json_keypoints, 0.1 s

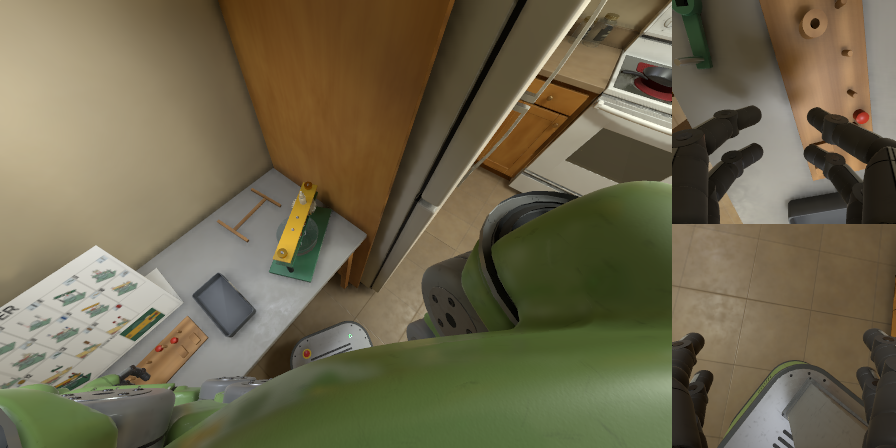R -172 -260 566, -40 -25 -88, -64 76 8, 126, tips 18 -74 147, 18 74 147, -18 74 147, -18 -74 147. L 179 476 952, 1 -1 -100, 97 26 1, 37, tips 18 26 147, 18 -27 147, -18 -26 147, -18 26 147. Base. Head -20 60. Camera 92 -22 1661, 47 -17 -87, -34 -94 0
{"right": {"points": [-124.2, -230.0, 671.7, -125.3, -315.3, 560.2, -219.5, -204.2, 571.8], "thumb": [18.4, -73.9, 146.7], "index": [18.4, 73.7, 146.7], "middle": [-18.4, 73.7, 146.7], "ring": [-18.4, -73.7, 146.7]}, "left": {"points": [177.5, 477.5, 1072.2, 206.7, 483.9, 952.6, 151.8, 469.0, 951.9], "thumb": [18.3, 26.3, 146.5], "index": [18.4, -26.7, 146.7], "middle": [-18.4, -26.2, 147.0], "ring": [-18.4, 26.2, 146.8]}, "base": [0.0, 0.0, 0.000], "head": [-0.348, 1.048]}

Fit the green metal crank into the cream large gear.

{"right": {"points": [-123.8, -230.1, 671.8, -125.1, -315.3, 560.1, -219.3, -204.2, 572.0], "index": [18.4, 73.6, 146.7], "middle": [-18.4, 73.6, 146.7], "ring": [-18.4, -73.6, 146.7]}, "left": {"points": [129.6, 505.6, 1068.5, 156.7, 514.5, 948.5, 102.5, 497.3, 948.5], "thumb": [18.3, 26.0, 146.4], "index": [18.4, -26.8, 146.7], "middle": [-18.4, -26.3, 146.9], "ring": [-18.4, 26.1, 146.8]}}
